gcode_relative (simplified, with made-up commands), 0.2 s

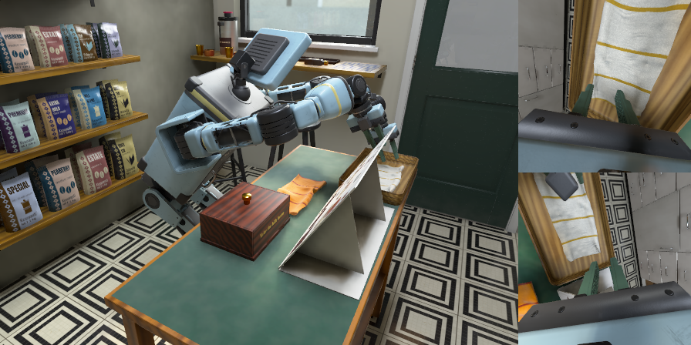R 667 -44 185, 52 9 -85, 85 -15 50, 22. L 718 146 66, 44 -9 -90, -88 17 -45, 40. Base. Camera 655 -1200 606, -30 85 -44, 94 33 1

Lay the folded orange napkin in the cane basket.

T1 G91 G1 X-22.5 Y-17.6 Z18.8 A-0.7 B2.5 C-0.6 S40.1
T2 G91 G1 X-30.7 Y-29.4 Z3.8 A0.8 B3.8 C-0.4 S39.8
